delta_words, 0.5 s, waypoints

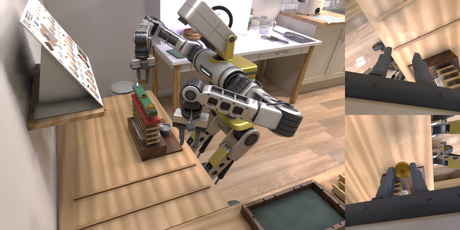R -135 549 1112, 0 100 0, 93 0 37, 29. L 68 566 665, 0 100 0, -95 0 30, 41. Base. Camera 1539, 1 56 83, 100 -2 0

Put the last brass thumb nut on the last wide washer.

R left 9 up 129 near 120 tipaway 0 close 10 L right 0 B500500500
